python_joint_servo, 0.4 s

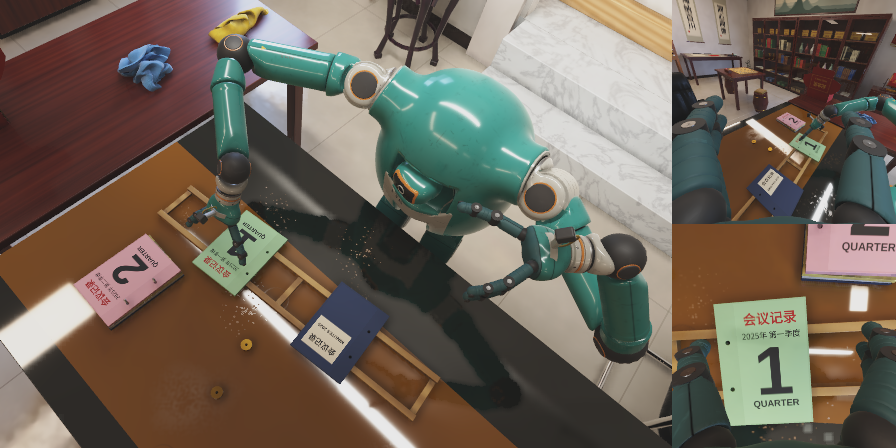R joints 63 87 -55 118 -115 62 -35, 507 -341 847, 41 0 -91, -1 -100 -1, 126, tips 0 -89 137, 12 87 138, -12 87 138. L joints 50 66 31 136 -81 62 -70, 390 172 1281, 58 -82 -7, -81 -58 6, 126, tips 0 75 145, 12 -74 147, -12 -74 147. Torso joints 434. Base. Camera 816 162 1904, -45 -25 -86, -61 79 9
right.servo_j([1.097, 1.521, -0.952, 2.053, -2.010, 1.077, -0.610])
right.gripper.move(0.126)
right.move_thumb(0.000, -0.089, 0.137)
right.move_index(0.012, 0.087, 0.138)
right.move_middle(-0.012, 0.087, 0.138)
left.servo_j([0.871, 1.156, 0.537, 2.374, -1.416, 1.087, -1.222])
left.gripper.move(0.126)
left.move_thumb(0.000, 0.075, 0.145)
left.move_index(0.012, -0.074, 0.147)
left.move_middle(-0.012, -0.074, 0.147)
torso.move(0.434)
base.move(0.000, 0.000, 0.000)

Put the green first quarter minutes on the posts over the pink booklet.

right.servo_j([1.025, 1.514, -0.963, 2.235, -2.169, 1.102, -0.429])
right.move_index(0.012, 0.087, 0.139)
right.move_middle(-0.012, 0.087, 0.139)
left.servo_j([0.872, 1.157, 0.536, 2.374, -1.417, 1.087, -1.221])
